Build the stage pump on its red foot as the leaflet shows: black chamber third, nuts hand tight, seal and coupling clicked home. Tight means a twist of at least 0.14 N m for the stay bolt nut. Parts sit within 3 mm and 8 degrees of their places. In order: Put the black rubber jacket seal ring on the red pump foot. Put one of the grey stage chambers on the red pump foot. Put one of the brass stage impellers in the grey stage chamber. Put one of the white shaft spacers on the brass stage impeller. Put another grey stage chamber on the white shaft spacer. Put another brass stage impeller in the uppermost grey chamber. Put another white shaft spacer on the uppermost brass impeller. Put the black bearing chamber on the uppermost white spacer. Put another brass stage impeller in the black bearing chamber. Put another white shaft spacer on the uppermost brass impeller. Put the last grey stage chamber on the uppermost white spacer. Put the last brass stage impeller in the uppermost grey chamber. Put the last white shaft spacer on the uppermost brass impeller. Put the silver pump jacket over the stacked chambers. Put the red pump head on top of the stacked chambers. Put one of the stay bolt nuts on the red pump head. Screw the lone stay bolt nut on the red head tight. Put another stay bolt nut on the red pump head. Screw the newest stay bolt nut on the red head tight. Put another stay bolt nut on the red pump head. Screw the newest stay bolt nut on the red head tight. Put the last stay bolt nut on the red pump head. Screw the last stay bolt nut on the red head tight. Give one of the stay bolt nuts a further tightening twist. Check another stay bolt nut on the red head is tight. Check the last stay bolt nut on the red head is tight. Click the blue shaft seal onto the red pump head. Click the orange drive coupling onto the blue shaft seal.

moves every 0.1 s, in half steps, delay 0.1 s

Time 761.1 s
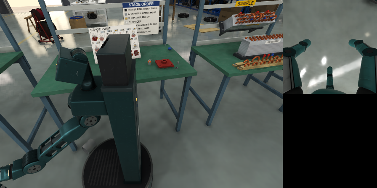C537 R296706325495600500552502414116t500434653i557533653m443533653e363665342

R497594589496572511500
R501592590495572513500
R505590591497572516500
R507588589499572518500
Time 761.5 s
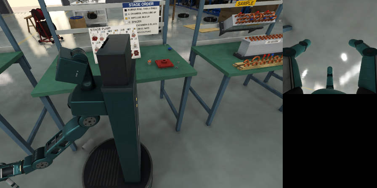C537 R296725344486599502501502400116t500434653i557533653m443533653e364674351

R512582588501570518500
R518578589501570518500
R522574590500570520500
R526572588502570521500
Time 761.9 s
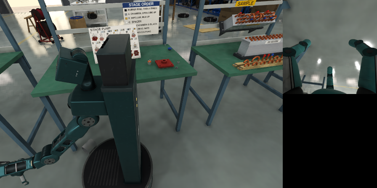C537 R299743363476596512451498413116t500434653i557533653m443533653e366682360

R531566585504570521500
R533560582504572523500
R536556580504570523500
R538552578506570523500
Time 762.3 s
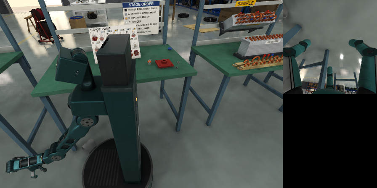C537 R306756381471591528415489448116t500434653i557533653m443533653e370688368

R541544575506570523500
R543540573506570523500
R544536569508570524500
R545532565508570524500
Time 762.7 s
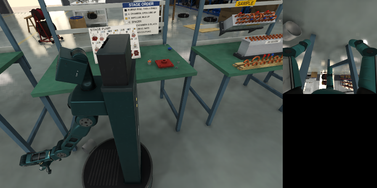C537 R315766398475585547404474495116t500434653i557533653m443533653e375693375

R545526562508568524500
R542522557510568524500
R541520553510568524500
R541516551509568526500
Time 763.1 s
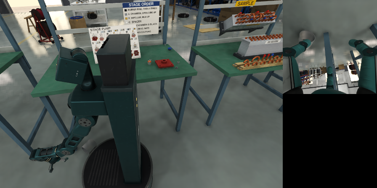C537 R325771411488578562418457539116t500434653i557533653m443533653e379696381

R540514546509568526500
R538512544511568527500
R539510542513568527500
R537508542515566527500
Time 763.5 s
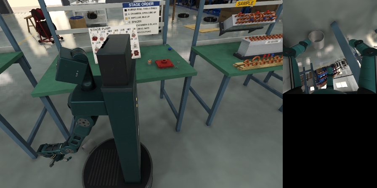C537 R334774420507572569456440567116t500434653i557533653m443533653e383699386

R535506539517566528500
R535506539519566528500
R532508537521562528500
R529510532519558526500
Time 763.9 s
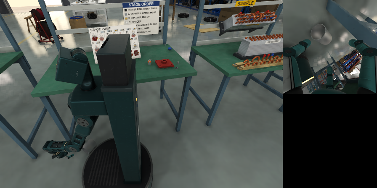C537 R342775429528566570503427568116t500434653i557533653m443533653e387701389

R522510523514544521500
R513512515510528514500
R505508507507514507500
hold
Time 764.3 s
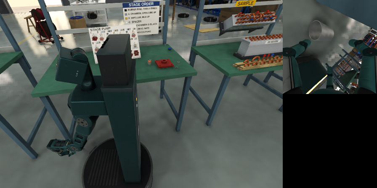C537 R346777433539564567531423555116t500434653i557533653m443533653e389702391

hold
hold
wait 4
R505506507
R508510514498500500500
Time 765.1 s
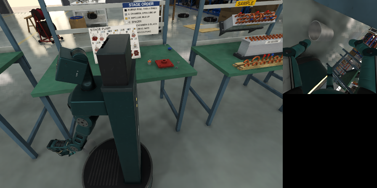C537 R346777433539563567532422554116t500434653i557533653m443533653e389702391

R509510516498502502500
R509508516
hold
hold
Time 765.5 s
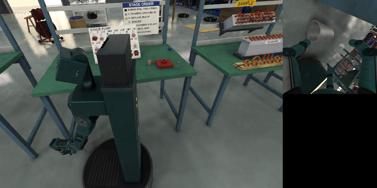C537 R348779436539564566533423555116t500434653i557533653m443533653e389702392

R500500500
hold
Rt500512500i508504500m493504500
Rt500529500
Rt500517504i507504500m493504500
Rt500525498i505503499m494503499
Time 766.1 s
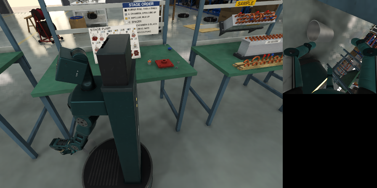C537 R348780436539564566533423555112t500454653i564537653m437537653e390702392

Rt500534487m496502500
Rt500534486i502501500
Rt500529481
Rt500522484
